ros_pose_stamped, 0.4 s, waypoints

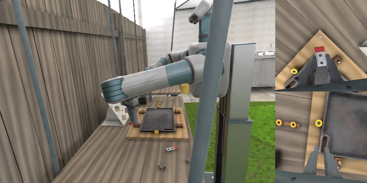R 424 -384 889, 0 0 -100, 0 100 0, 17. L 492 25 887, -10 -14 -99, 79 -62 1, 27. Base. Camera 253 1014 1372, 19 -94 -27, -98 -18 -8
right_pose: {position: {x: 0.4240, y: -0.3837, z: 0.8892}, orientation: {x: -0.002, y: 1.000, z: -0.001, w: 0.001}}
right_gripper: {position: 0.0173}
left_pose: {position: {x: 0.4918, y: 0.0253, z: 0.8872}, orientation: {x: 0.896, y: 0.435, z: -0.075, w: 0.040}}
left_gripper: {position: 0.0272}
base: {forward: 0.0000, left: 0.0000, turn_left: 0.000}

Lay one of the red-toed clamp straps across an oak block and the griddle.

right_pose: {position: {x: 0.4240, y: -0.3836, z: 0.8892}, orientation: {x: -0.002, y: 1.000, z: -0.001, w: 0.001}}
left_pose: {position: {x: 0.3100, y: -0.0284, z: 0.8863}, orientation: {x: 0.981, y: 0.173, z: -0.085, w: 0.015}}
left_gripper: {position: 0.0193}
